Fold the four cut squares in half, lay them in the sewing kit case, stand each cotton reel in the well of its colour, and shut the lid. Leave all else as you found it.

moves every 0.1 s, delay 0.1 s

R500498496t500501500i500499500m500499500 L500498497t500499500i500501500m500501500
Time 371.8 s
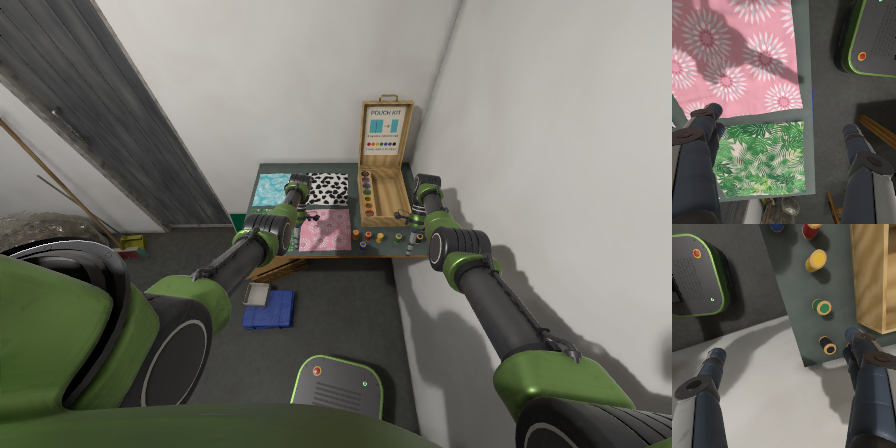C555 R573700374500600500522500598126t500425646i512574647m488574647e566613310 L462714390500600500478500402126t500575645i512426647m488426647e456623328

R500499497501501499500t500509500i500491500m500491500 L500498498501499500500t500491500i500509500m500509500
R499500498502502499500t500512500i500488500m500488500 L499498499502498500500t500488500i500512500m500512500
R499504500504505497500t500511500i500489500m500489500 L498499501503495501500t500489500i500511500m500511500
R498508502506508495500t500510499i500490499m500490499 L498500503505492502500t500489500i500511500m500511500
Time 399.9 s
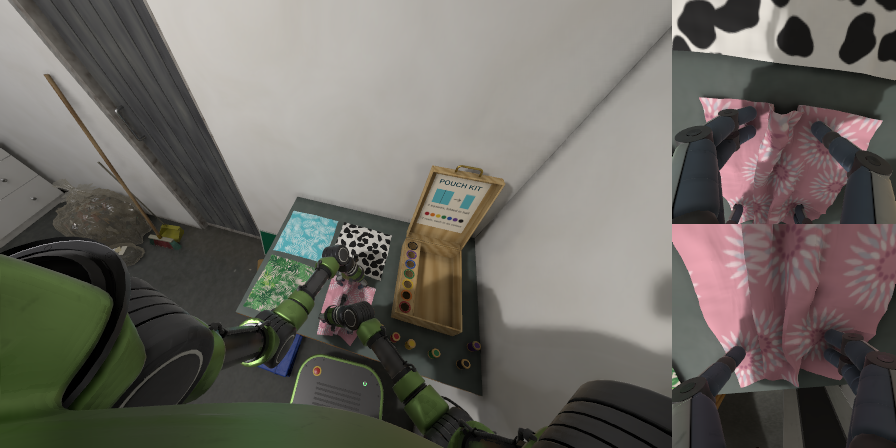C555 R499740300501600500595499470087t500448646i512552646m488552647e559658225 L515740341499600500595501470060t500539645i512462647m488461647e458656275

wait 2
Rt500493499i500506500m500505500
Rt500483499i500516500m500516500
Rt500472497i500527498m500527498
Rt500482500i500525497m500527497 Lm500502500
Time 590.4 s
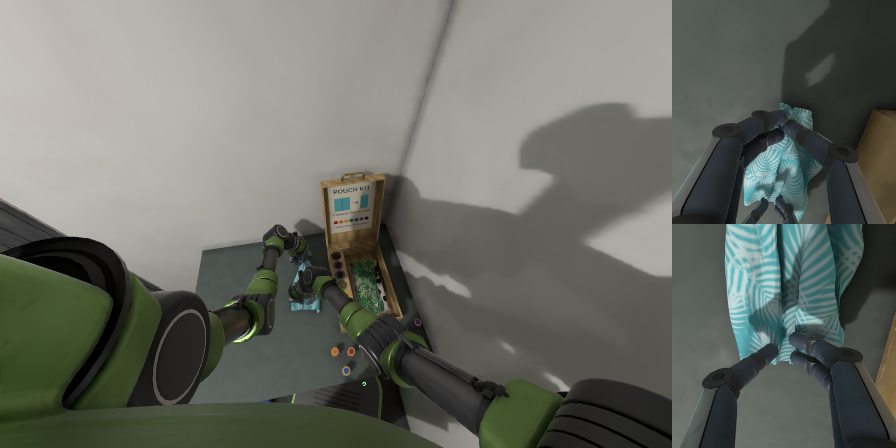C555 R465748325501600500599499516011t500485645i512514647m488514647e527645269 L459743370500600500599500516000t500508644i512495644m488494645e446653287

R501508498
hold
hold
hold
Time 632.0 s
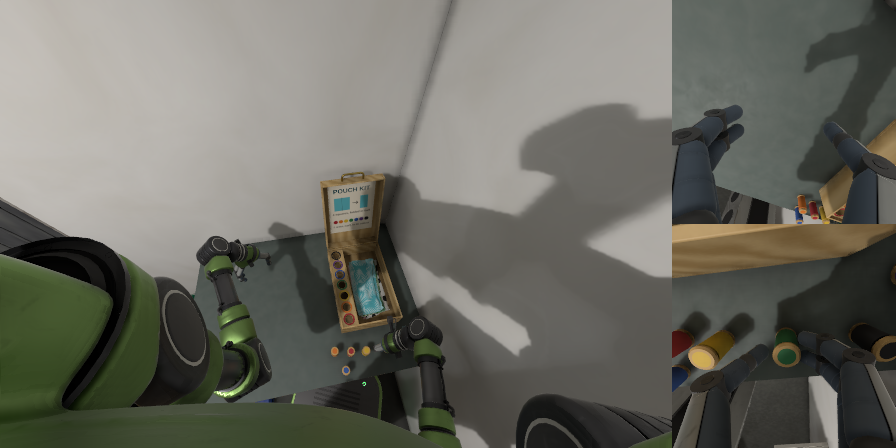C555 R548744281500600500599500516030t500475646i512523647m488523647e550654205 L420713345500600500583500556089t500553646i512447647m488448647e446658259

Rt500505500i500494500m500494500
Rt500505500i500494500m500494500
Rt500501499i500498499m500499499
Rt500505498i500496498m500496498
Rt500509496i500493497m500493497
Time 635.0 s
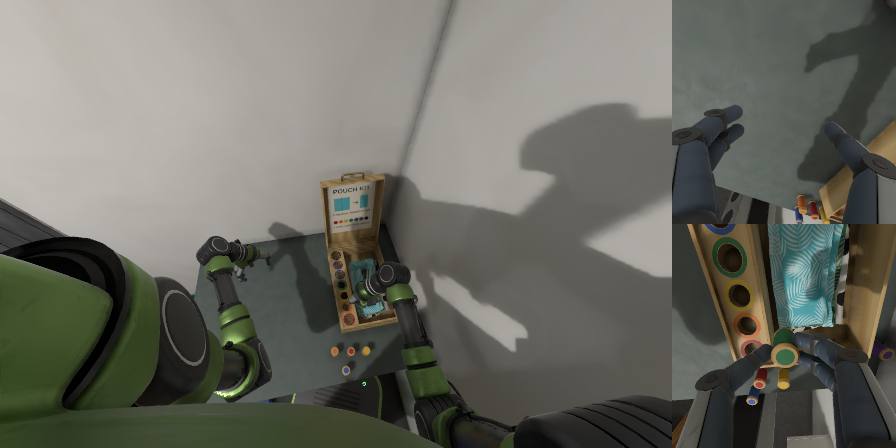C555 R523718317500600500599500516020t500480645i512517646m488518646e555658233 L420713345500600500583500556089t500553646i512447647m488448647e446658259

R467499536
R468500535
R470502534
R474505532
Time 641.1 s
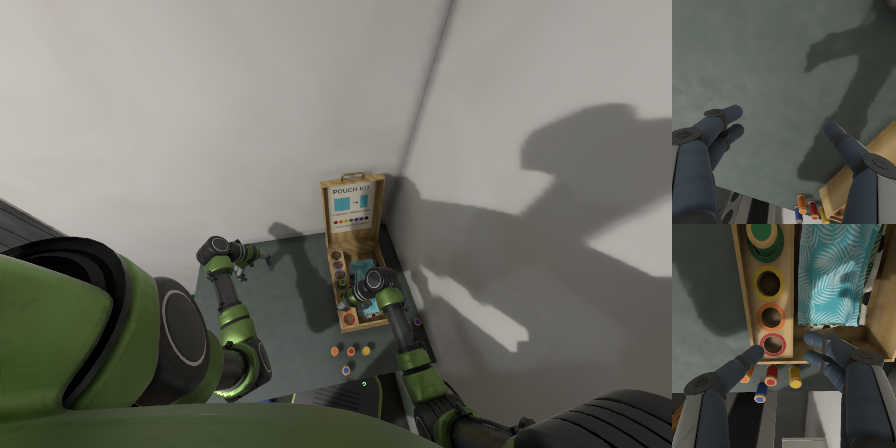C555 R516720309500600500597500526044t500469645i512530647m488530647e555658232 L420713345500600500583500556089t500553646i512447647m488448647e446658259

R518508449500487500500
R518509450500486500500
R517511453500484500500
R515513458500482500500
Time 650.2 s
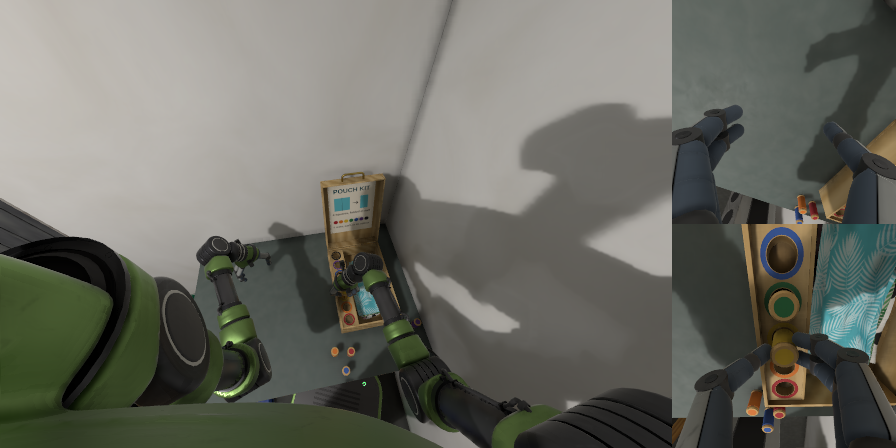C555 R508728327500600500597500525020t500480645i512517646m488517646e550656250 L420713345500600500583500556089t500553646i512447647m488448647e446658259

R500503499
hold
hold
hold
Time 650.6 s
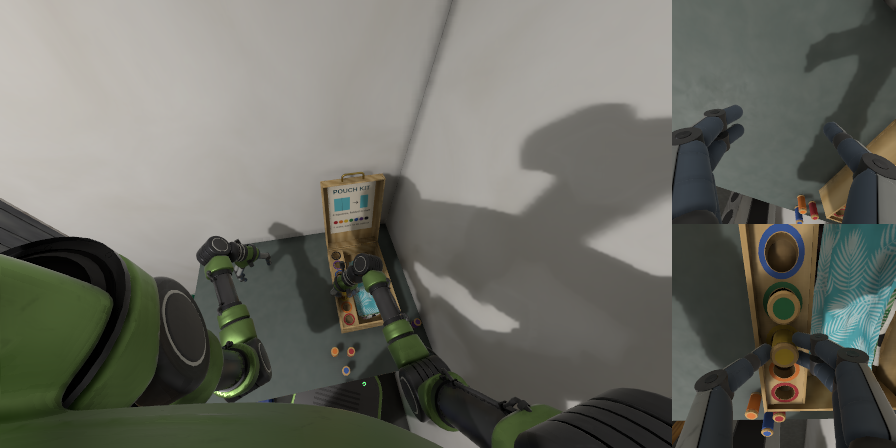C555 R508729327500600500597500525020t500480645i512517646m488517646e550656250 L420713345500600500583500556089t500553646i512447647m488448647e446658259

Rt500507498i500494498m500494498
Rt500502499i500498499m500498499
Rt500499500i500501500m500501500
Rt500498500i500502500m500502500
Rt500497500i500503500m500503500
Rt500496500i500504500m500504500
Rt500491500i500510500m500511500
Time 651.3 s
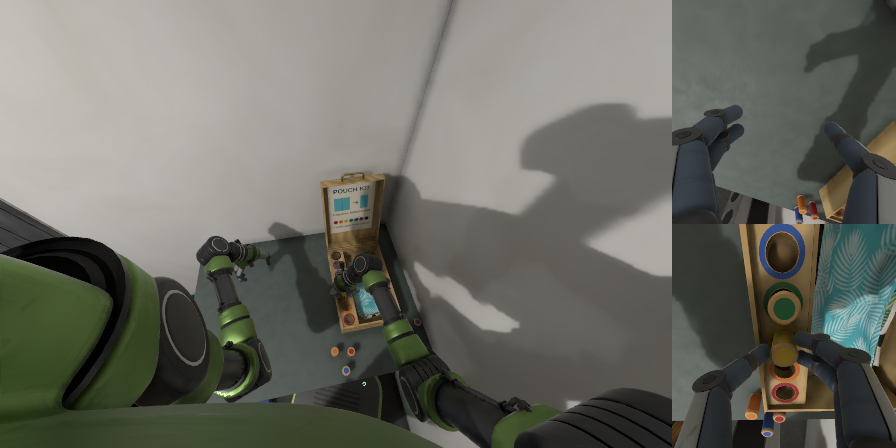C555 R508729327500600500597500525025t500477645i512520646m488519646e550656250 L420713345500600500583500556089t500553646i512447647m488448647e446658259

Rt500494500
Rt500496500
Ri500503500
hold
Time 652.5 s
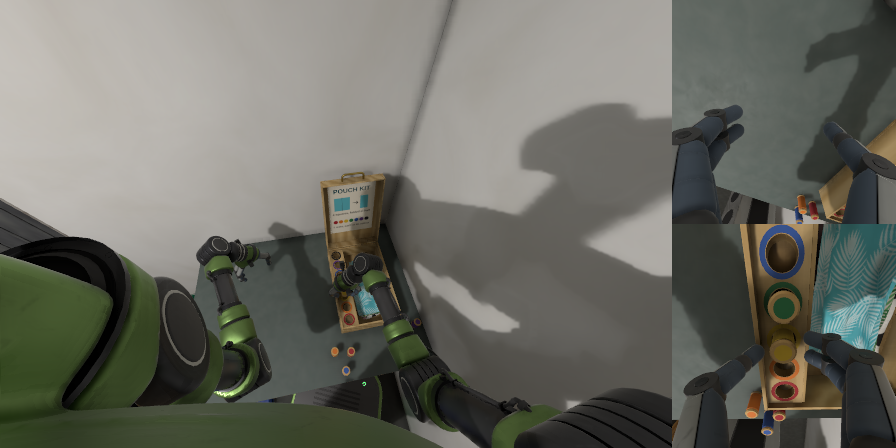C555 R508728327500600500597500525043t500469645i512529646m488530647e550656250 L420713345500600500583500556089t500553646i512447647m488448647e446658259

R496474476
R493481462500498500500
R491491450499494500500
R490498446500490500500
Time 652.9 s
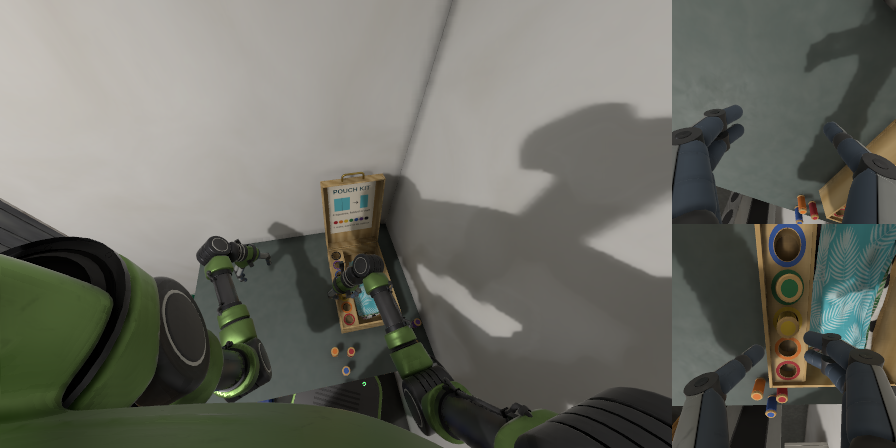C555 R506720321500600501597500525043t500469645i512530646m488530647e552658243 L420713345500600500583500556089t500553646i512447647m488448647e446658259

R490504445500485500500
R491507447500481500500
R491508450499479501500
R492509454499478501500
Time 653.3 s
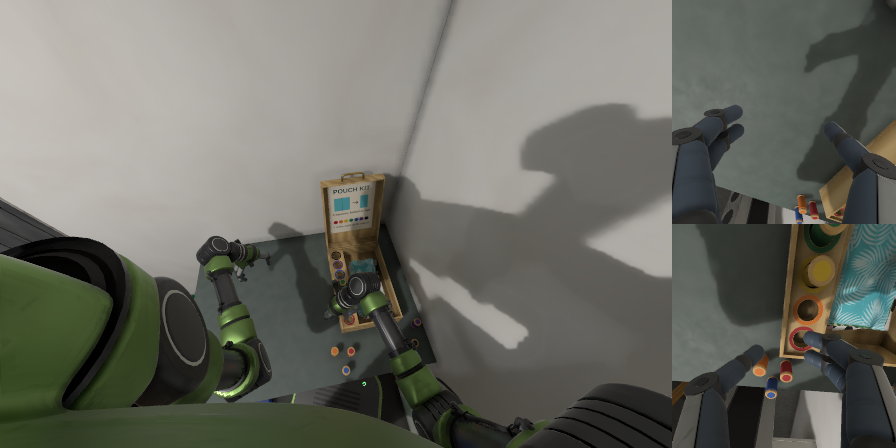C555 R503720306501600501593499537043t500469645i512530646m488530647e555658232 L420713345500600500583500556089t500553646i512447647m488448647e446658259

R492510458499478500500
R493511462500478500500
R494511467500478500500
R496513472499478500500
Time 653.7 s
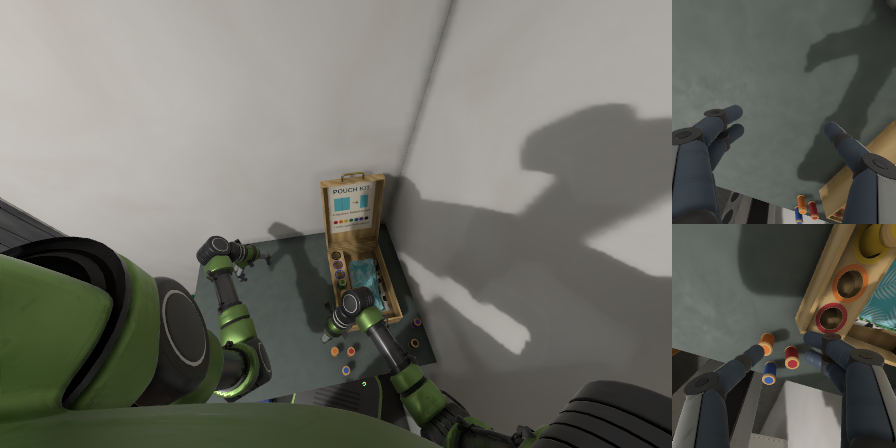C555 R500724289500600501579499561043t500469645i512530646m488530647e559658227 L420713345500600500583500556089t500553646i512447647m488448647e446658259

R496518475499480500500
R496524476499482500500
R497531480500488500500
R498534486
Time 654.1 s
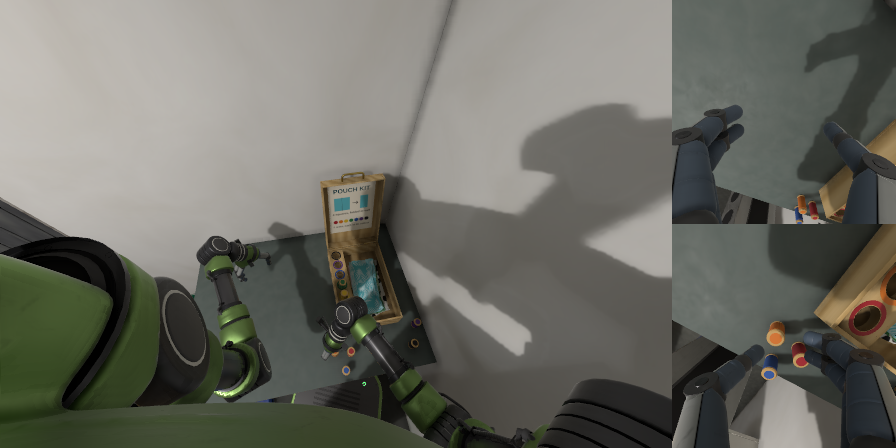C555 R498729281500600500562500578043t500469645i512530646m488530647e560658226 L420713346500600500583500556089t500553646i512447647m488448647e446658259

R499533492
R500528496
R500520498
R501513499
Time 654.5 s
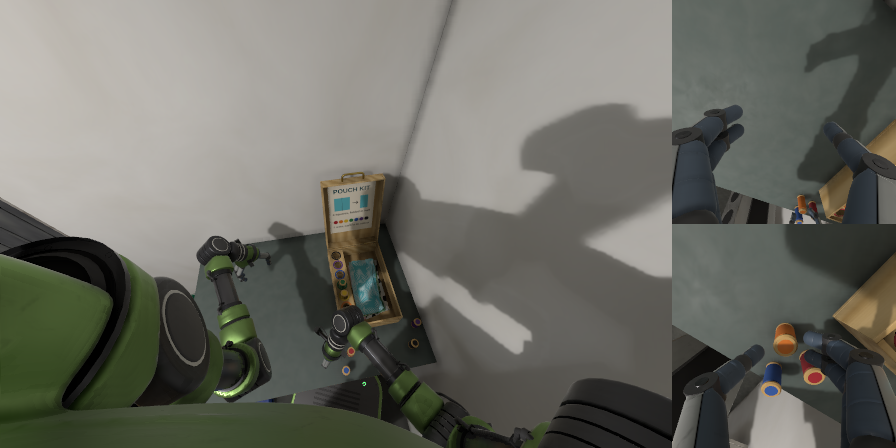C555 R498740277500600500558500582043t500469645i512530646m488530647e559658227 L420713346500600500583500556089t500553646i512447647m488448647e446658259

R501507499
R501503499
hold
hold
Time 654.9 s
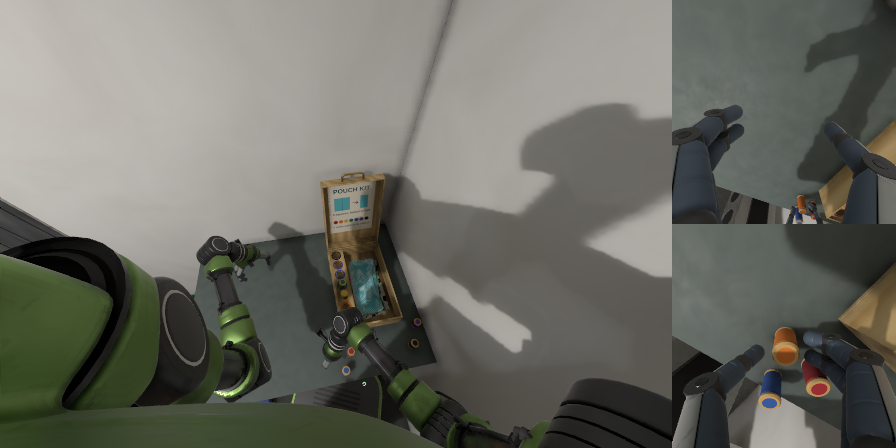C555 R498744277500600500558500581043t500469645i512530646m488530647e559658228 L420713346500600500583500556089t500553646i512447647m488448647e446658259

Rt500503500i500496500m500496500
Rt500504500i500495500m500495500
Rm500495500
Rt500504500i500495500m500495500
Rt500504500i500496500m500495500
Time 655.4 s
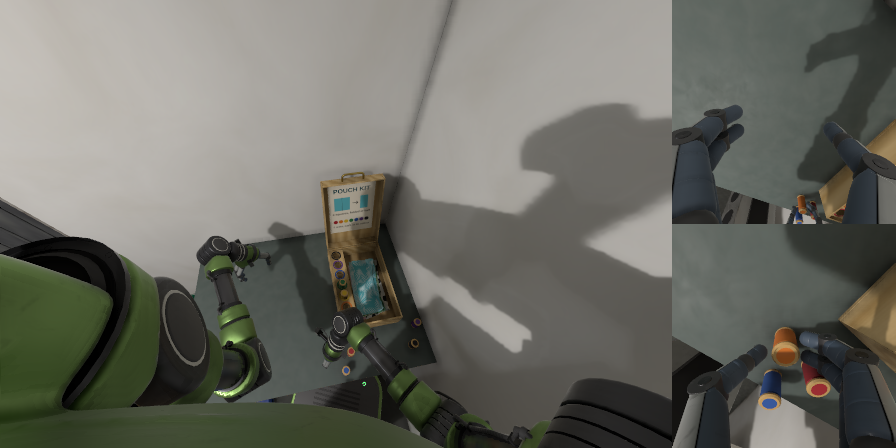C555 R498744277500600500558500581036t500473645i512525646m488526647e559658228 L420713346500600500583500556089t500553646i512447647m488448647e446658259

Rt500504500i500496500m500495500
Rt500504500i500496500m500495500
Rt500504500i500496500m500495500
Rt500504500i500496500m500495500
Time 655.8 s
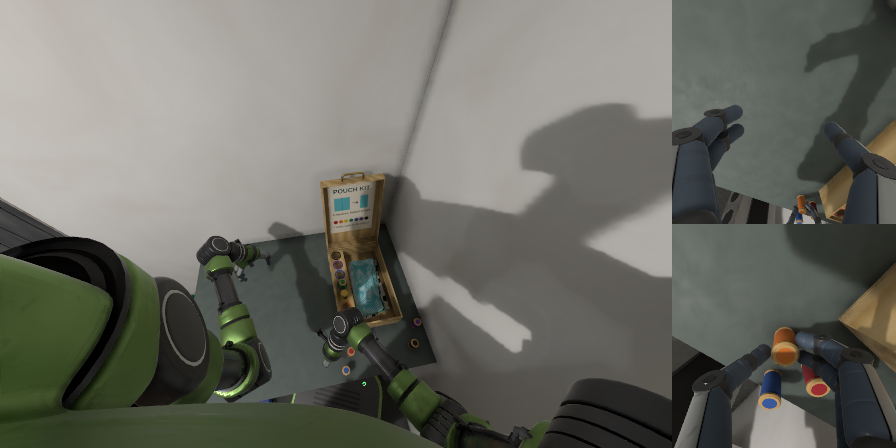C555 R498744277500600500558500581025t500478645i512520646m488520647e559658228 L420713346500600500583500556089t500553646i512447647m488448647e446658259

Rt500499500i500495500m500495500
Rt500502499i500499499m500498499
Rt500506498i500496498m500496498
Rt500512496i500494497m500494497
Rm500493497
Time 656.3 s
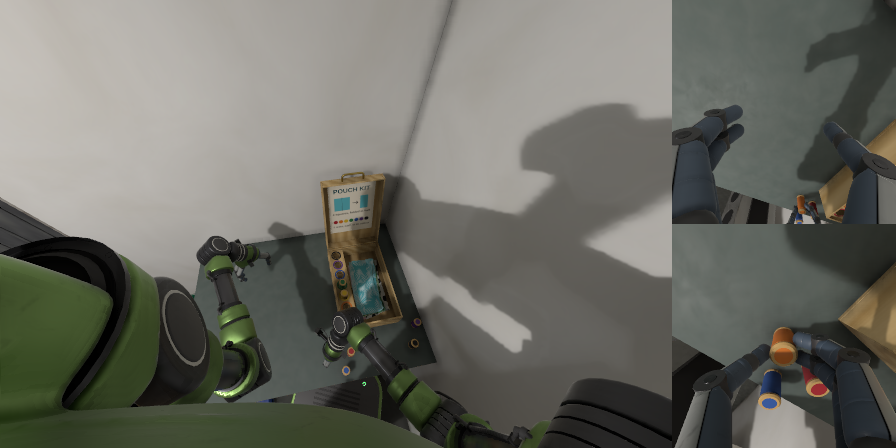C555 R498744277500600500558500581022t500478645i512518646m488517647e559658228 L420713346500600500583500556089t500553646i512447647m488448647e446658259

Ri500493498
Rt500509497
Rm500492498
hold
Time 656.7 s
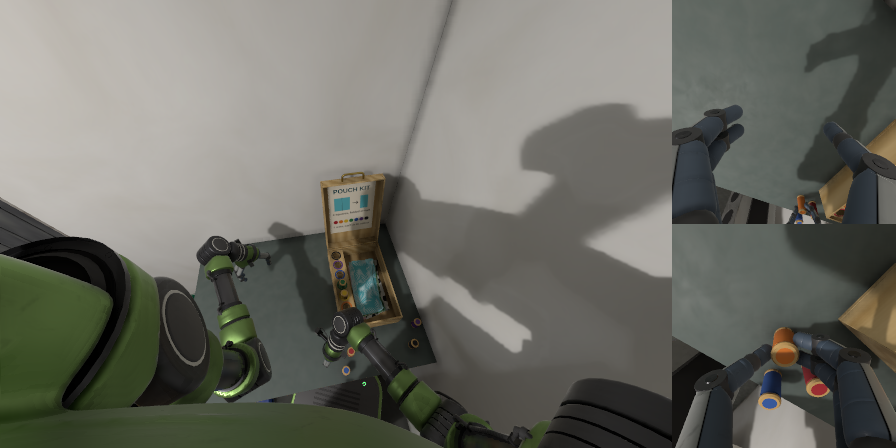C555 R498744277500600500558500581021t500480644i512518646m488517646e559658228 L420713346500600500583500556089t500553646i512447647m488448647e446658259

hold
R500497499
R500493499500501500500
R500485499500503500500
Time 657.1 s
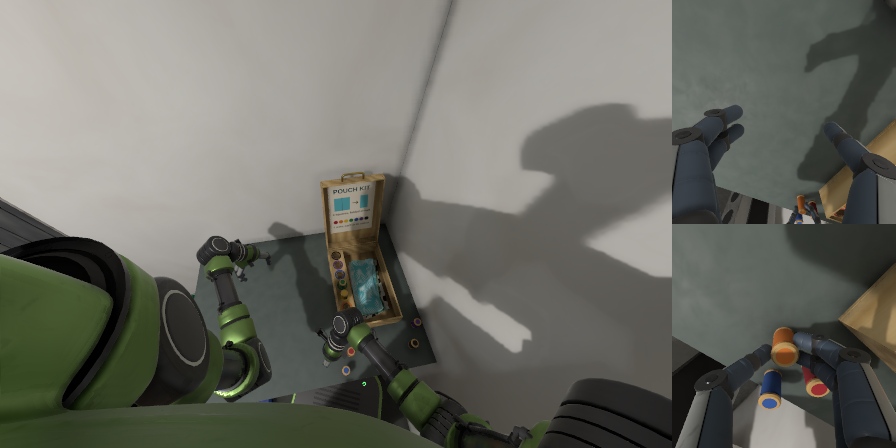C555 R498744277500600500558500581021t500480644i512518646m488517646e559658228 L420713346500600500583500556089t500553646i512447647m488448647e446658259

R501478499500505500500
R501469499500509501500
R501464500500513500500
R502464502500517500500
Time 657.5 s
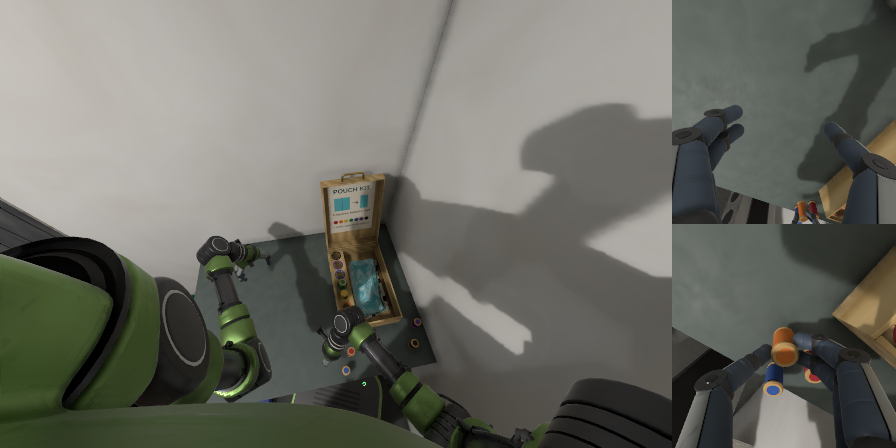C555 R498737277500600500562500578021t500480644i512518646m488517646e560658226 L420713345500600500583500556089t500553646i512447647m488448647e446658259

R502467504500519500500
R503472507500520500500
R504477510500521500500
R506482518500521500500
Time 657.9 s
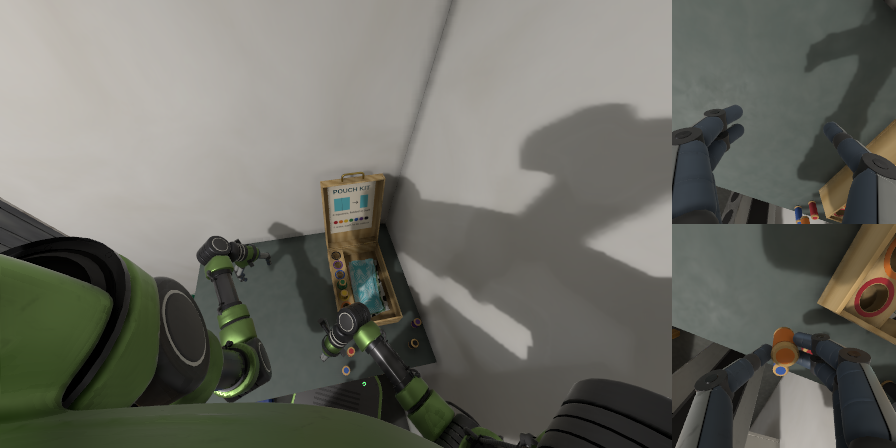C555 R498726279500600500577500564021t500480644i512518646m488517646e563657222 L420713346500600500583500556089t500553646i512447647m488448647e446658259

R508485526500520500500
R511488534500519500500
R513489539501517500500
R514492542501515500500
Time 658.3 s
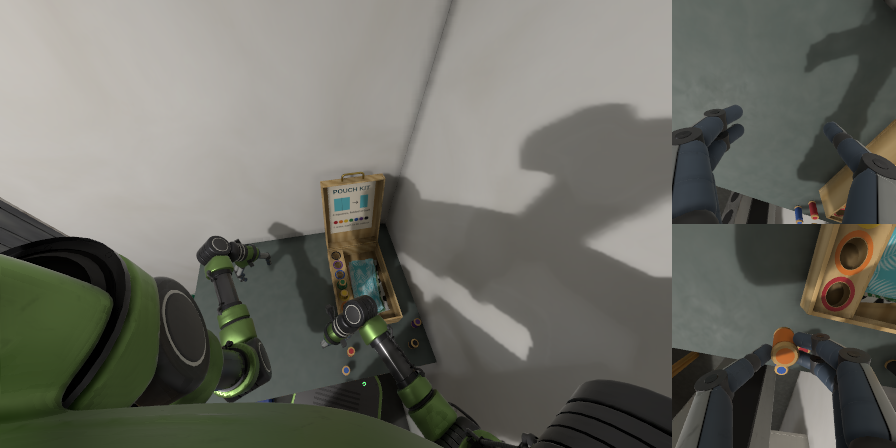C555 R500721285500600499588500547021t500480644i512518646m488517646e562658222 L420713346500600500583500556089t500553646i512447647m488448647e446658259

R514494543501513500500
R514495544500512500500
R514497542500511500500
R513501538500509499500
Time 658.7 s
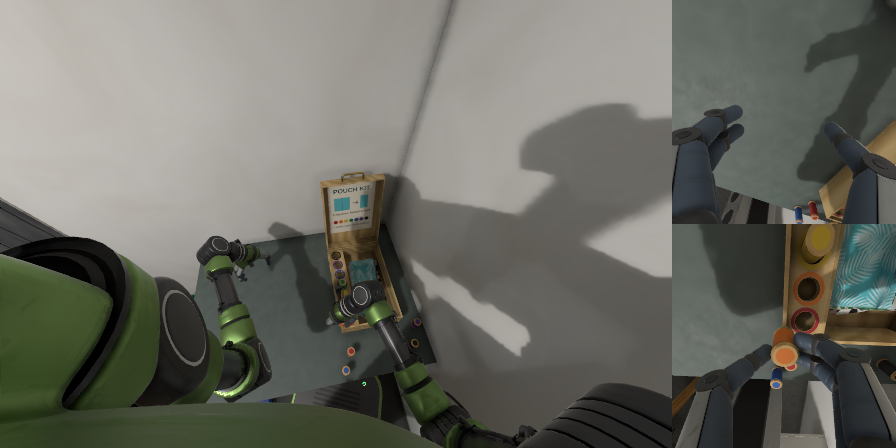C555 R505719299499600500595501531021t500480644i512518646m488517646e557658227 L420713346500600500583500556089t500553646i512447647m488448647e446658259

R511506533501506499500
R508510525501504499500
R506512517
R504511509
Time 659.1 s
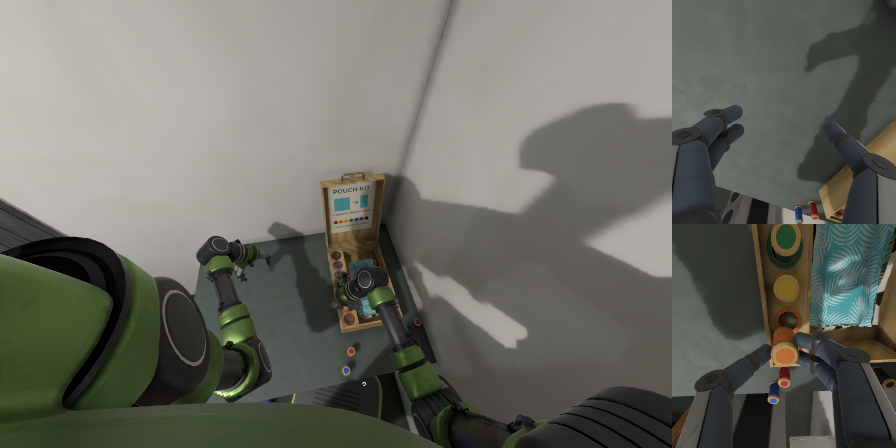C555 R509720313500600500598500521021t500480644i512518646m488517646e554658235 L420713345500600500583500556089t500553646i512447647m488448647e446658259

R502509504
hold
hold
hold
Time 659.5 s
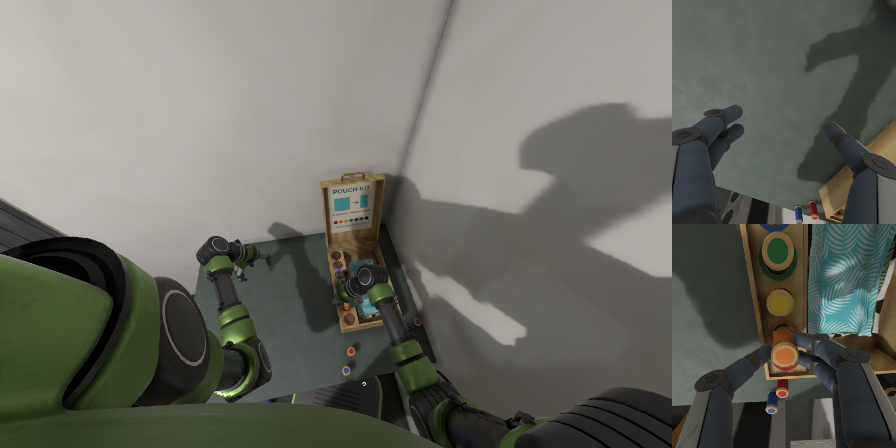C555 R510723315500600500598500520021t500480644i512518646m488517646e554658237 L420713345500600500583500556089t500553646i512447647m488448647e446658259

hold
R500501498
R500502499
R500504499
R500505499
R500507499
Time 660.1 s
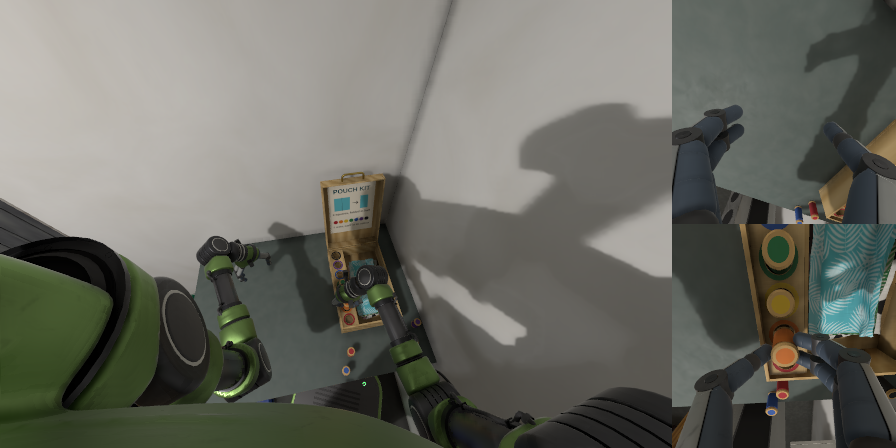C555 R510724315500600500598500520021t500480644i512518646m488517646e554658237 L420713345500600500583500556089t500553646i512447647m488448647e446658259

R500508499
R501509499
R501509499
R501508499
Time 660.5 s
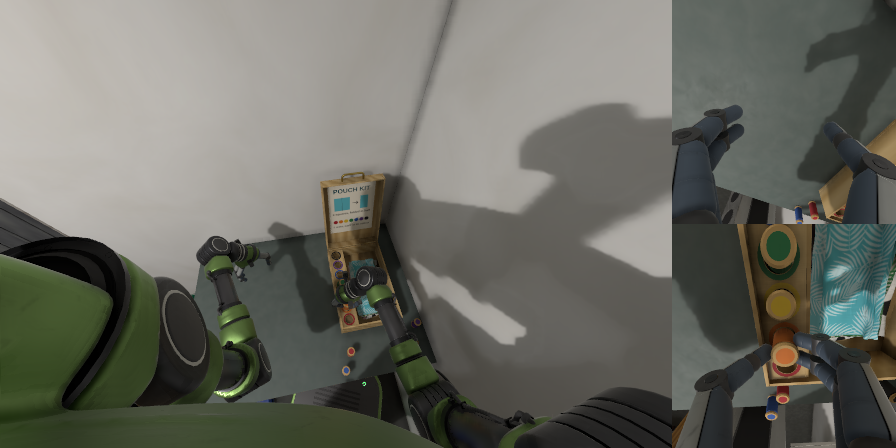C555 R509727316500600500598500520021t500480644i512518646m488517646e553658238 L420713345500600500583500556089t500553646i512447647m488448647e446658259

R501506499
R500503499
hold
hold
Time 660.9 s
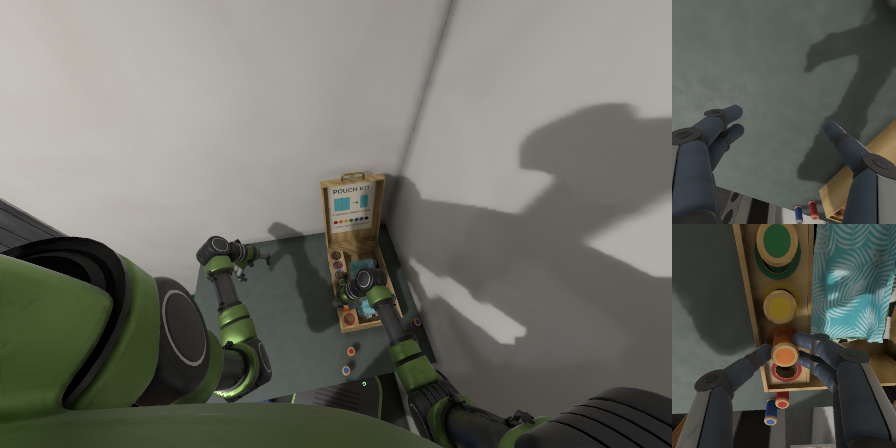C555 R510729316500600500598500520021t500480644i512518646m488517646e553658238 L420713345500600500583500556089t500553646i512447647m488448647e446658259

hold
Rt500506499i500494499m500493498
Rt500502499i500498499m500498499
Rt500499500i500501500m500501500
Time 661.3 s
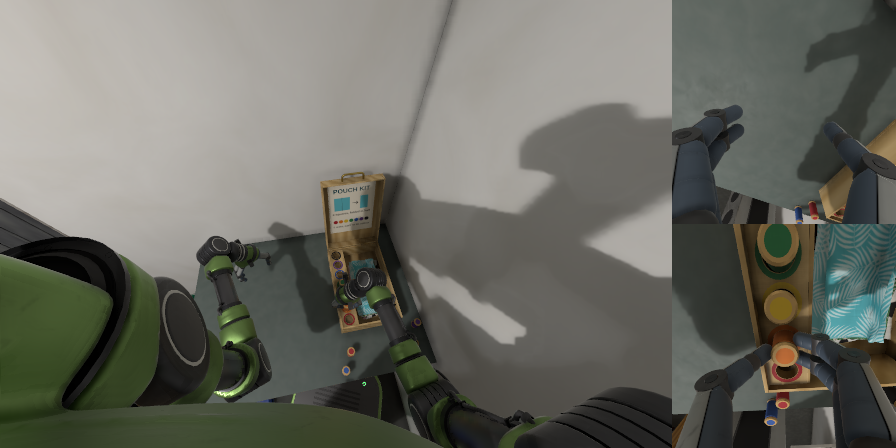C555 R509729316500600500598500520021t500480645i512518646m488517646e553658238 L420713345500600500583500556089t500553646i512447647m488448647e446658259

Rt500498500i500502500m500502500
Rt500497500i500504500m500503500
Rt500496500i500504500m500504500
Rt500492500i500509500m500511500
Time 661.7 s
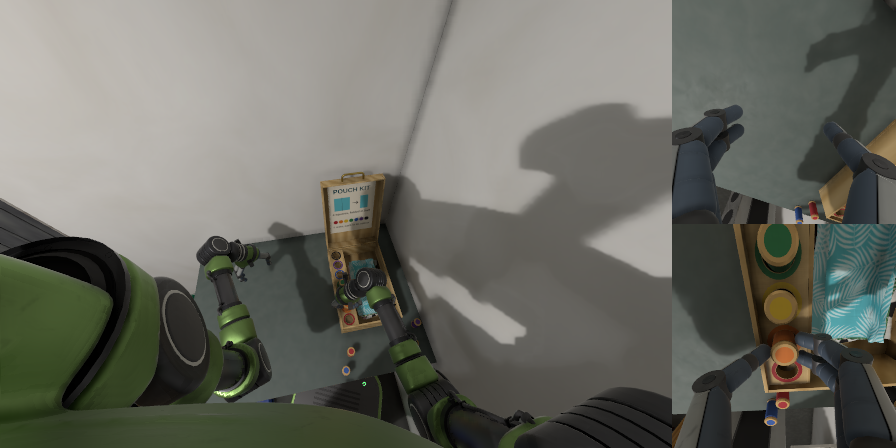C555 R509729315500600500598500520027t500477645i512521646m488520647e553658238 L420713345500600500583500556089t500553646i512447647m488448647e446658259

hold
Rm500507500
Rt500498501
hold
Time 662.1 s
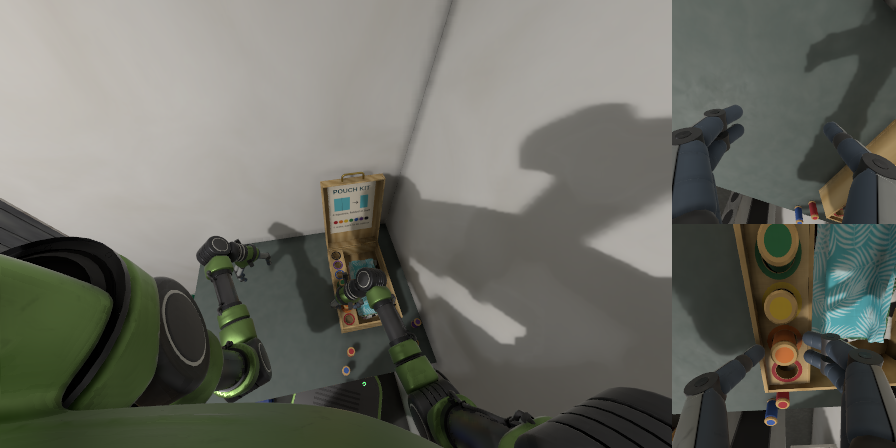C555 R509729315500600500598500520043t500469646i512529646m488530647e553658238 L420713345500600500583500556089t500553646i512447647m488448647e446658259

Ri500501500
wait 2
R501499499
R501496499
R501490498
R501481497
R501473493
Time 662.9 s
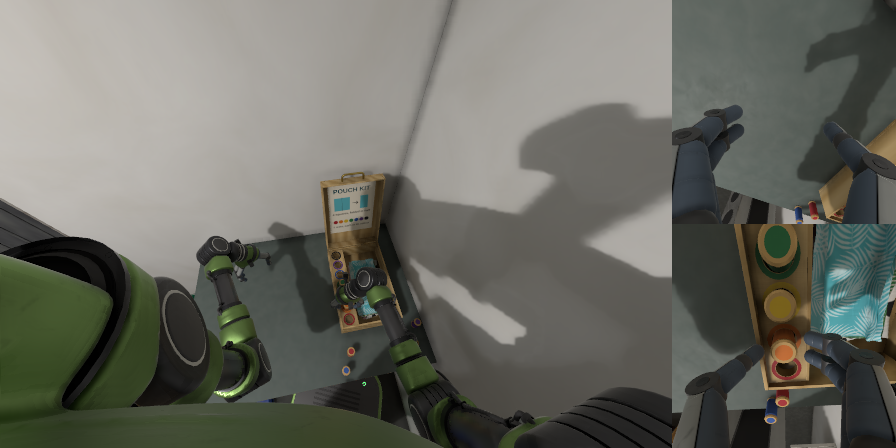C555 R510728315500600500598500520044t500469646i512530646m488530647e553658238 L420713345500600500583500556089t500553646i512447647m488448647e446658259

R502474480
R503479467
R504490456500501500500
R504499451500502501500
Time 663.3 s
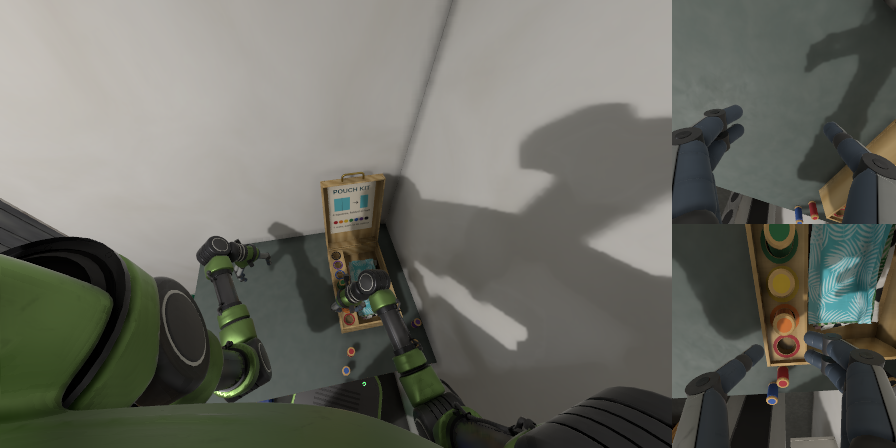C555 R510720310500600500598500520044t500469646i512530646m488530647e555658232 L420713345500600500583500556089t500553646i512447647m488448647e446658259

R505508450500503501500
R505513450500503500500
R505517452500504500500
R504520454500504500500
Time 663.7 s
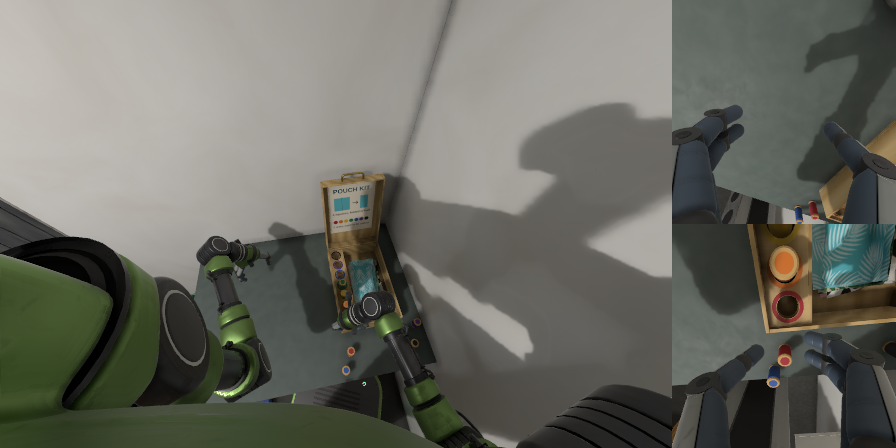C555 R511722293500600500599500517044t500469646i512530646m488530647e561657218 L420713346500600500583500556089t500553646i512447647m488448647e446658259

R504526459
R503531465500502500500
R502535476
R502535485
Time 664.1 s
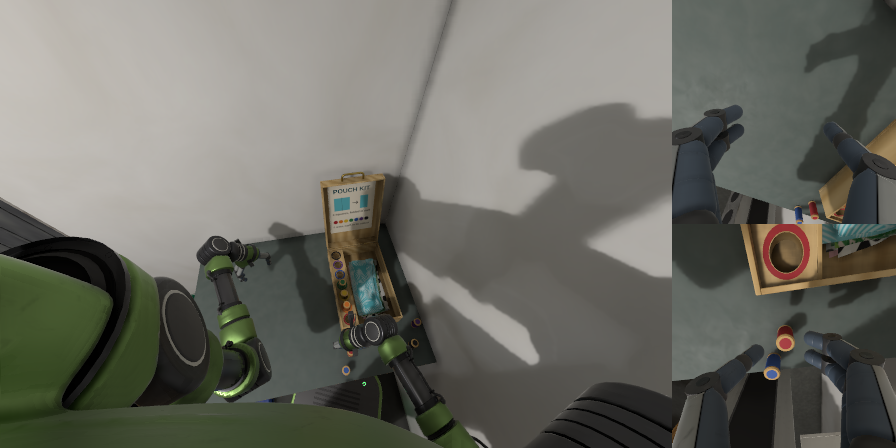C555 R512730281500600500599500514044t500469646i512530646m488530647e567654208 L420713346500600500583500556089t500553646i512447647m488448647e446658259

R501531493
R501526497
R500518499
R500512499
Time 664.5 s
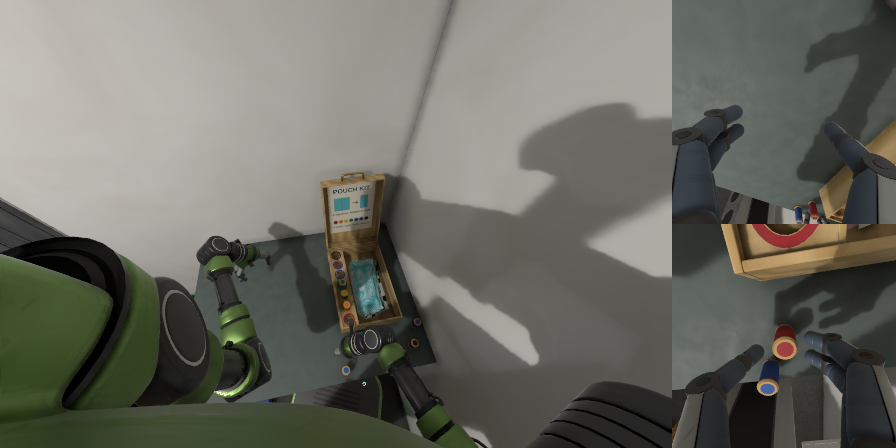C555 R513741277500600500599500513044t500469646i512530646m488530647e568654208 L420713346500600500583500556089t500553646i512447647m488448647e446658259

hold
R500503499
hold
hold
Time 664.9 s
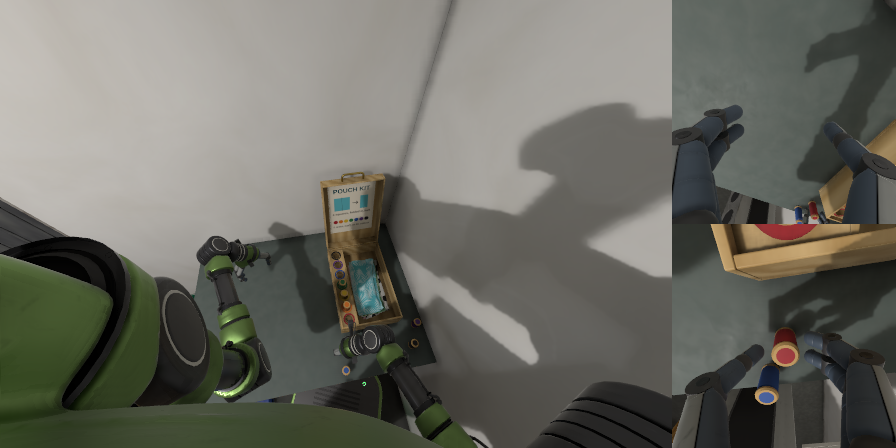C555 R512744278500600500599500513044t500469646i512530646m488530647e567655209 L420713346500600500583500556089t500553646i512447647m488448647e446658259

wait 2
Rt500505500i500496500m500496500
Rt500506500m500495500
Rt500506500i500495500m500495500
Rt500506500i500496500m500495500
Rt500506500i500496500m500495500
